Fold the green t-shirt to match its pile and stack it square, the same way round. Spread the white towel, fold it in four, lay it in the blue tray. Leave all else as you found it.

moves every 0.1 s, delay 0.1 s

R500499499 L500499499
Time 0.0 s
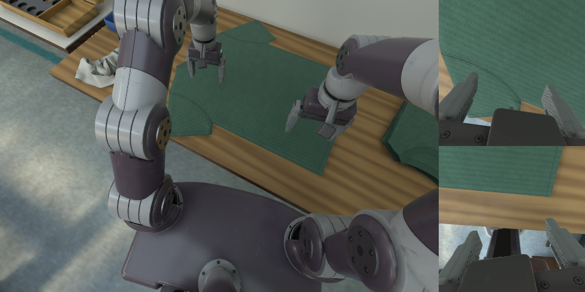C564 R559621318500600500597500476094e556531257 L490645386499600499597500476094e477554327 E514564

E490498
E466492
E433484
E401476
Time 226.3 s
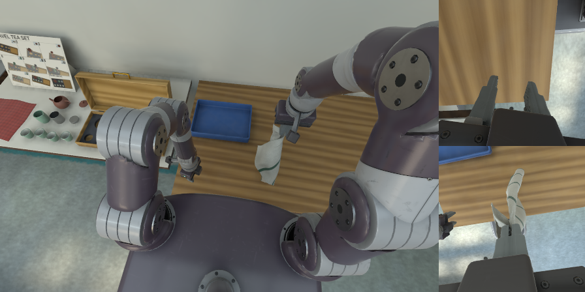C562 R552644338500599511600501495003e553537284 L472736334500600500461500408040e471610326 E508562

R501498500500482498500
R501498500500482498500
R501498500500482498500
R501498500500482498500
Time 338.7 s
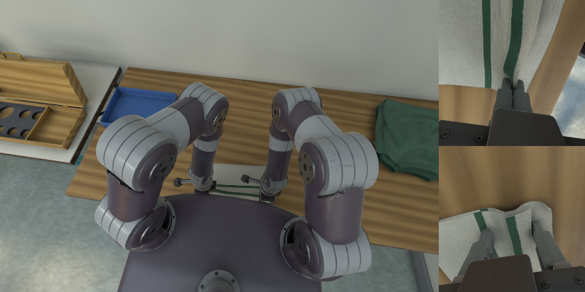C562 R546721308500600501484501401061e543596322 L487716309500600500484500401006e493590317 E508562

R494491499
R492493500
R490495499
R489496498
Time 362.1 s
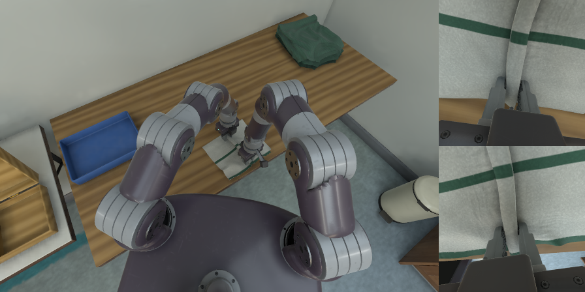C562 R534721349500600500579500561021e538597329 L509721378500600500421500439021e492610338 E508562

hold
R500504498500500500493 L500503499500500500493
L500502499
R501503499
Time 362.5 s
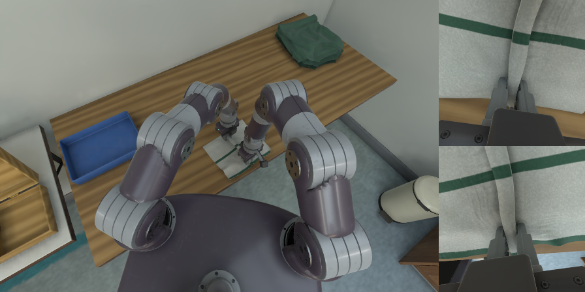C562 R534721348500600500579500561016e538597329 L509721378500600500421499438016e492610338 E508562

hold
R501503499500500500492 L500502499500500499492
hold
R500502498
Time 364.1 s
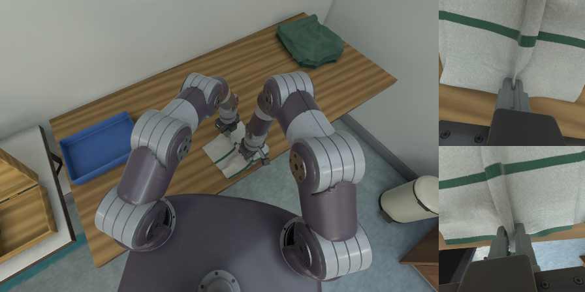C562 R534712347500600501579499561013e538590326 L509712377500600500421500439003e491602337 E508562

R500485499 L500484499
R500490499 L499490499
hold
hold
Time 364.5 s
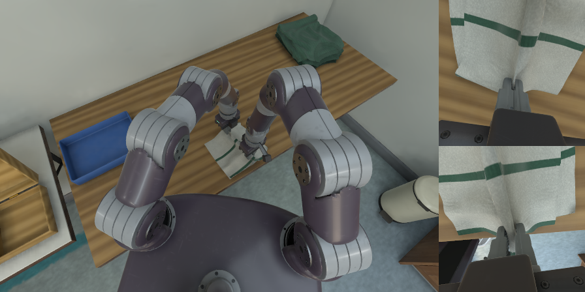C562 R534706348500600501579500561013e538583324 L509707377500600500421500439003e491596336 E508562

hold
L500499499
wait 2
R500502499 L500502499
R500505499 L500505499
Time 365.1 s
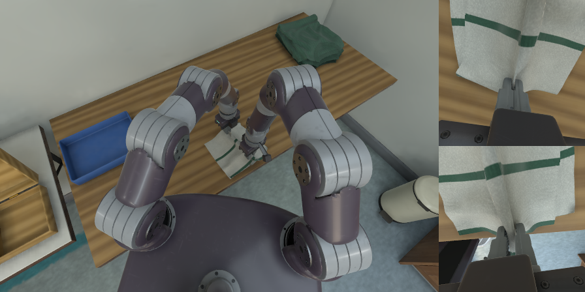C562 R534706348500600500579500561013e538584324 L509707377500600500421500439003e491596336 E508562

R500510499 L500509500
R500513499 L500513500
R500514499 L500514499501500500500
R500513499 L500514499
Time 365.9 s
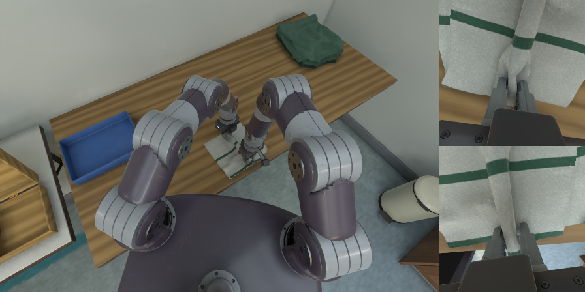C562 R534716347500600500579500561019e538592326 L509717377500600500421500439020e491605337 E508562

R500501499 L500501499
R500501499500500500533 L500501499500500500520
hold
R500500500500500500520 L500500499500500500520
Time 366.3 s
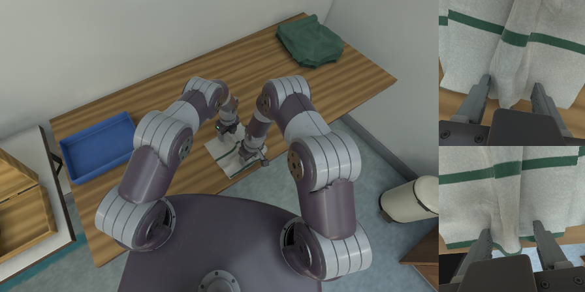C562 R534717347500600500579500561059e538593327 L509717377500600500421500439060e492605337 E508562

R500500500
R500500499
hold
hold
hold
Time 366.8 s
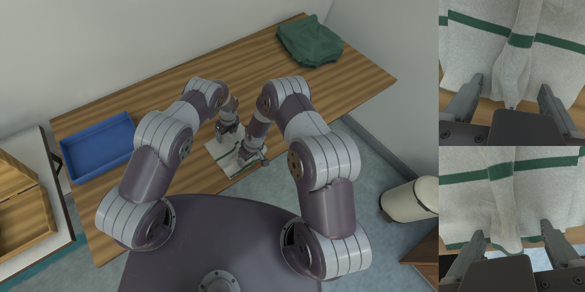C562 R534717347500600500579500561080e538593327 L509717377500600500421500439080e492606337 E508562

hold
R502491502500492500500 L497492496500492500500
R505484504500485500503 L494484494500485500503
R507481505500483500500 L493480492501483500500
R507482506500483500500 L492481490500484500500
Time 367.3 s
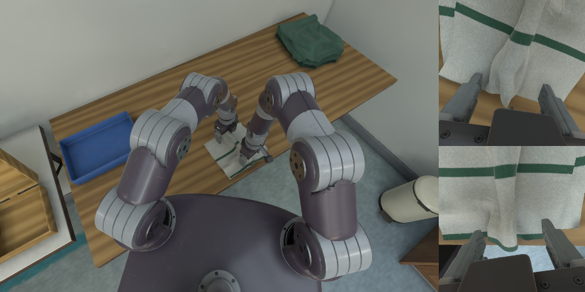C562 R535713349500600500569500572083e539591326 L508713375500600500431500428083e491602336 E508562

R506486507500484500500 L493486491500484500500
R505492508500485500500 L493493491499484500500
R504495508500484500500 L493495490499484500500
R504496508500484500503 L494495489500484500503
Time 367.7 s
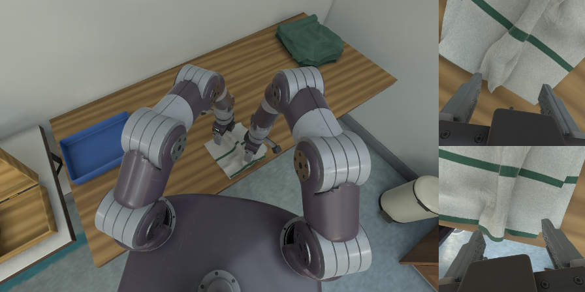C562 R538708352500600500550500587083e541586326 L505708372500600500450500413083e489594335 E508562

R504497507501485500500 L494496488500485500500
R503498507501485500500 L495498488500485500500
R502499508500484500500 L496499488500484500500
R501500508500485500500 L496500488499485500500
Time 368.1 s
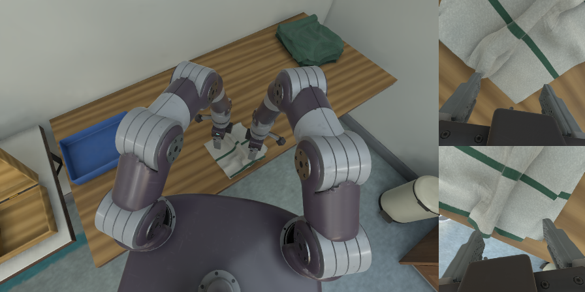C562 R539707356500600500527500596086e543586327 L502707367500600501472501404086e488591333 E508562

R501501508500485500500 L496501488499485500500
R500503509500484500503 L497503488500484500503
R500504508500484500500 L498504487500484500500
R499504508501485500500 L499504487500484500500
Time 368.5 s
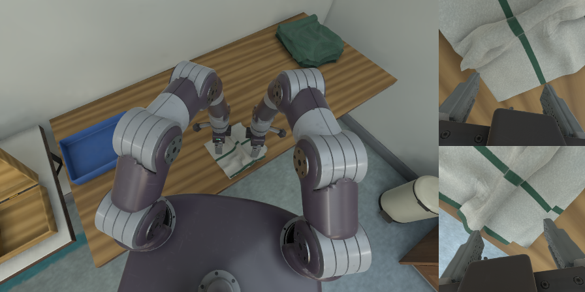C562 R540708360500600499504501600089e544589328 L501709362500600500496500400089e488589332 E508562

R498505509501485500500 L499505488500485500500
R498507509500484500503 L500507487500485500500
R498508509500484500500 L501508487499485500500
R497508508501485500500 L501508488499485500503
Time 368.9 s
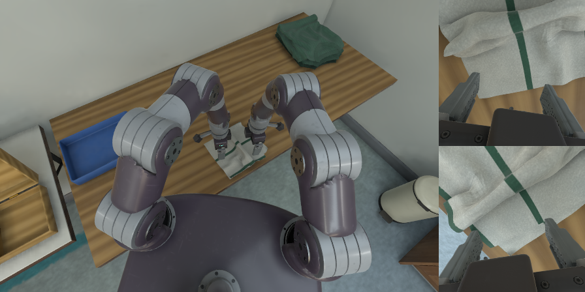C562 R539712365500600499477501597092e543594330 L501712356500600500523500403089e490590331 E508562

R496507508501485500500 L502507488500484500500
R496506509500484500500 L503507488500484500500
R495506508500484500500 L504507489500484500500
R495506507501486500500 L504506491500486500500
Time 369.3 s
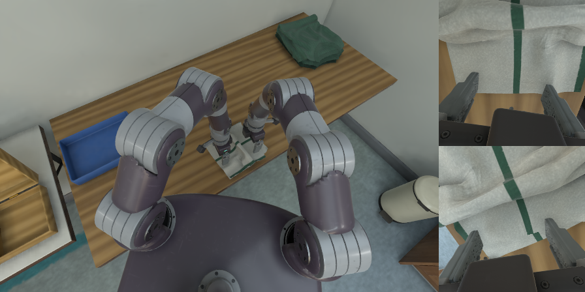C562 R537715369500600499454501589092e542599331 L503715351500600500545500411092e492593330 E508562

R497506504501491500500 L502505494500491500500
R500506500 L500506498500496500500
R501508498 L499508500500498500500
R501509497 L499509501
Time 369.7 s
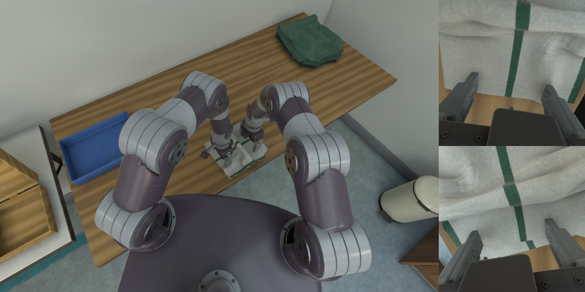C562 R537718370500600500447500585092e542603332 L503719350499600500554500416092e493596330 E508562

R501508497 L499508501501499499500
R501506497 L499506500
R502502499 L498502499500499500500
R503502500 L497502498
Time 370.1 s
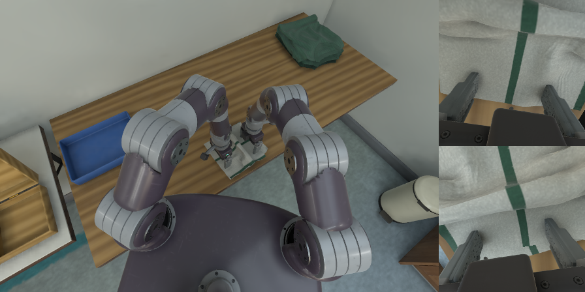C562 R537720370500600501448500585092e542605332 L503721351500600500555500416092e493598331 E508562

R505502502500499500500 L496502497
R507502504 L493502496
R508502505500499500500 L491502494
R510502506 L490502493
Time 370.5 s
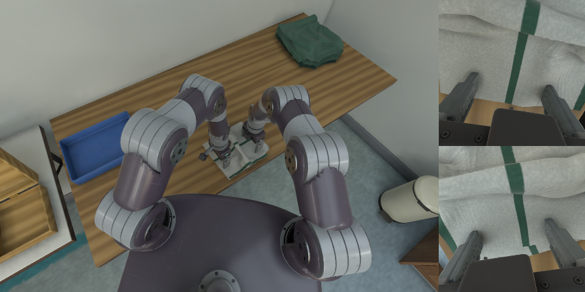C562 R539720371500600500447500585092e543605333 L501721350500600500555500417092e492598331 E508562

R511502507500499500500 L490502492
R510502507 L490502492
R510502507500499500500 L490502492
R510502506 L490502493
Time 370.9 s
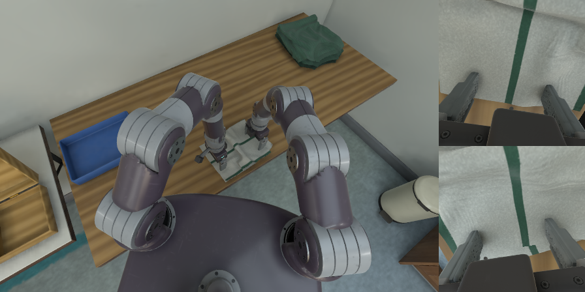C562 R543720375500600500445500584092e546607334 L497721348500600500555500417092e490597331 E508562

R509502506500499500500 L490502493
R508502505 L492502494
R506502503500499500500 L494502495
R504502502 L495502496
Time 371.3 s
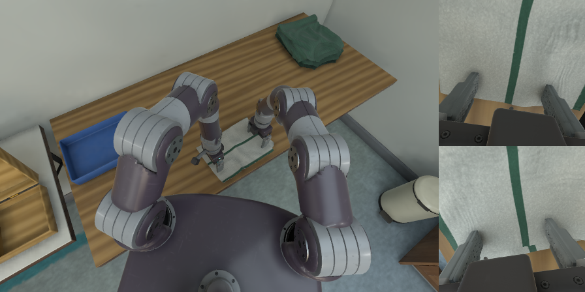C562 R547720377500600500444500583092e549609334 L494721346501600500555500417092e488596331 E508562

R503502501
hold
L498502497
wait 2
R501498499500501500500 L499497497500501501500
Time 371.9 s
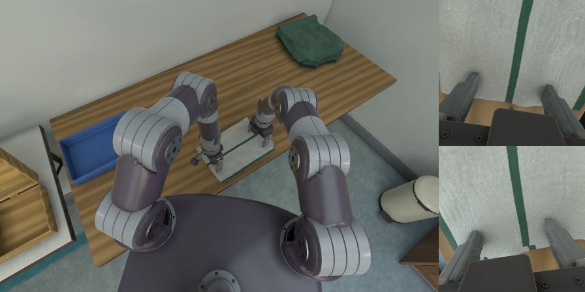C562 R547720378499600500444500583092e549609334 L494721346501600500555500417092e488596331 E508562

R500493500500503500500 L499493497500502501500
R499488500500504499500 L501487499500502500500
R499483498500504499500 L501483500500503500500
R499481494500509500500 L501482504500509500500
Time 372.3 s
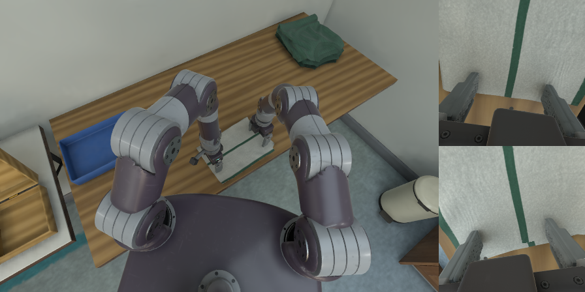C562 R547718377500600500447500585092e549607333 L494718344500600500553500415092e488593330 E508562

R500482489500515500500 L501482510500515500500
R500482484500517500500 L501482517500518500500
R499482479500517500500 L501483522500517500500
R498484478500518500500 L501485523500517500500
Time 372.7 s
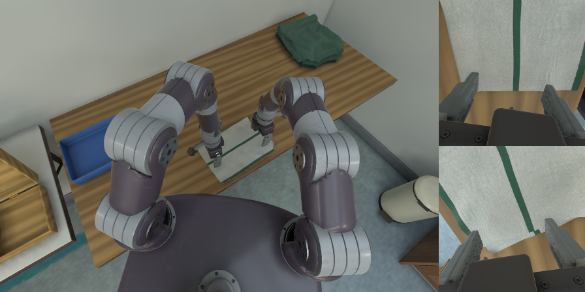C562 R547709372500600501466499594092e549594331 L494710351500600500533500406092e485586330 E508562

R498487478499518500500 L502487522500518500500
R497490480499518500500 L504490520500518501500
R495493483500518500500 L506493517501518501500
R493495485500518500500 L508495516501518500500
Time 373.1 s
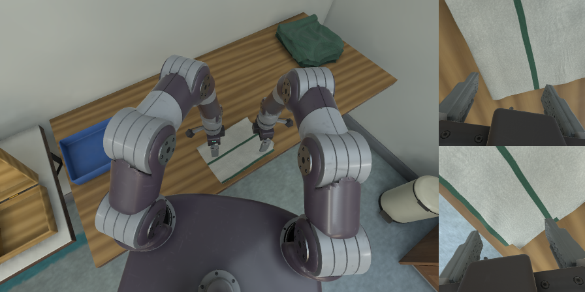C562 R546705365500600500490500600092e548588328 L495705359500600499510499400092e485585331 E508562

R492495486499518500500 L508495515500518500500
R492496486499518500500 L508496515500518500500
R492497486500518500500 L509498513501518500500
R492498488500518500500 L509498512501518500500
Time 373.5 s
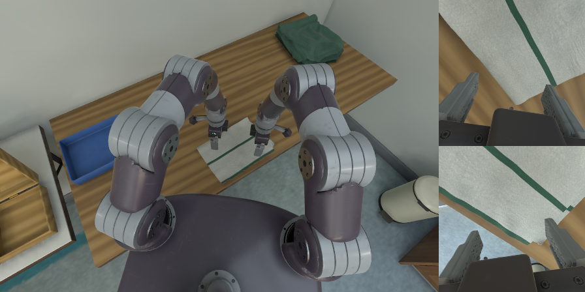C562 R543703358500600500518500598092e546584326 L498703366500600499482499402092e486586333 E508562

R492499488500517500500 L509499511500517500500
R492499490500517500500 L509499510500517500500
R492500490500517500500 L509499510501517499500
R492500490500517501500 L509500508501517499500
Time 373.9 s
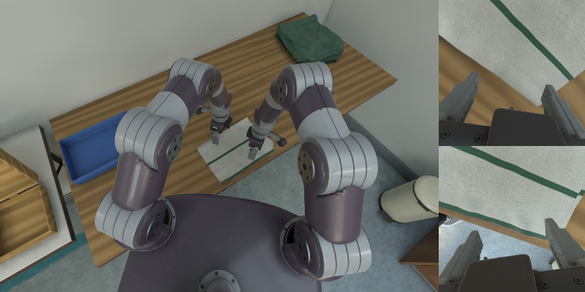C562 R540703354500600500544499590092e543582325 L502703372499600500456499410092e487589334 E508562

R491499491500517501500 L509499508500517500500
R490500492500517500500 L510500508500517500500
R490502491499517500500 L511502508501517500500
R491502492499517500500 L510502507501517500500
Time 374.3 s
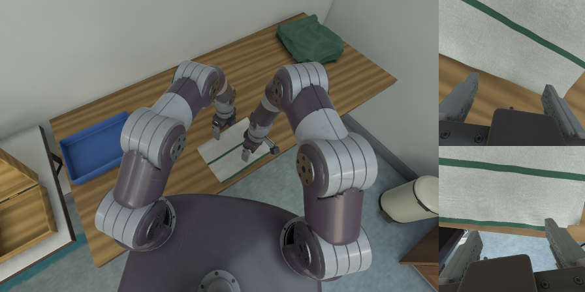C562 R536703350500600501565500576092e540581323 L506703376500600500434500425092e489592335 E508562

R493502494500515500500 L508502505500515500500
R495501496500510500500 L504500503500510500500
L501500500
hold
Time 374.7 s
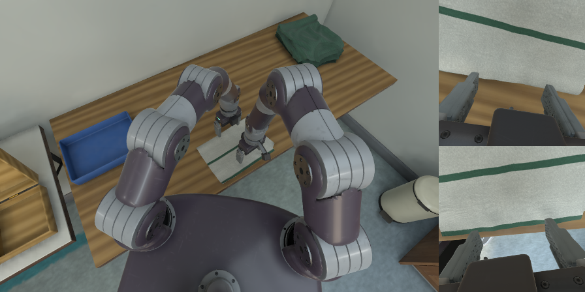C562 R533704348500600500580500560092e538582323 L510704379499600499420499441092e491595336 E508562

hold
R501503499 L500502499
R501507499500501500500 L499507499500501500500
R500513499500502500500 L499513499500502500500
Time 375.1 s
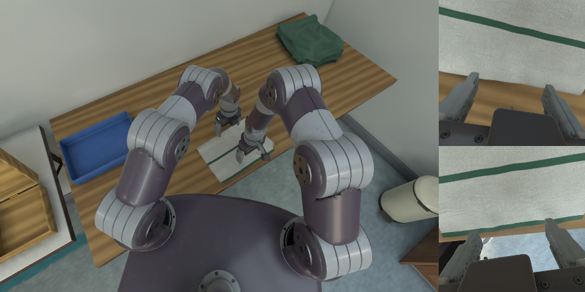C562 R533705348500600500580500559092e538583323 L510705379500600500419500441092e491596336 E508562

R500517500501502500500 L500517499
R500520499 L500520499501501500500
R500520499500501500500 L500520498
R500518499500502500500 L499518498500502500500
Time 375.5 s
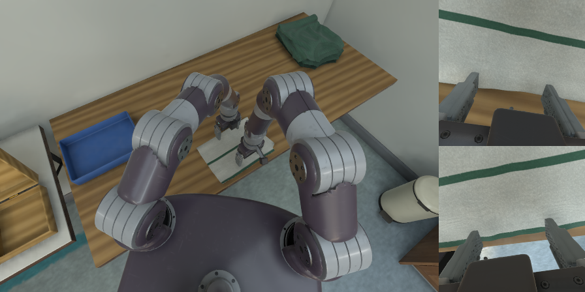C562 R533714348500600500582500557092e537591326 L510715378499600500418500443092e492604337 E508562

R501515499 L499515499
R500512499 L500512499
R500508499 L500509499
R500505499 L500506499
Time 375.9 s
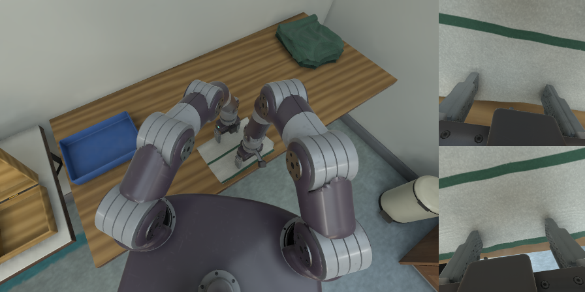C562 R533720348500600500583500556092e537596327 L510720378499600500417499444092e492609338 E508562

R500504499 L499504499
L500502499
hold
hold
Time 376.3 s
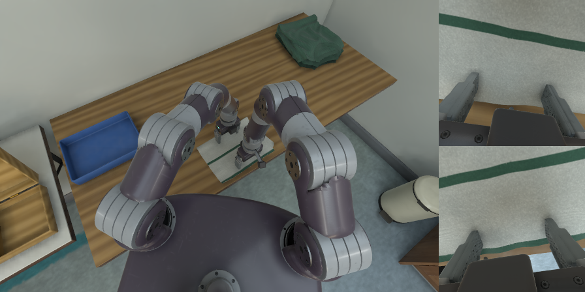C562 R533721348500600500583500556092e537597328 L510721379499600500417499444092e492611339 E508562

R500502499500500500492 L500502499500500499490
L500502499500500499490
hold
hold
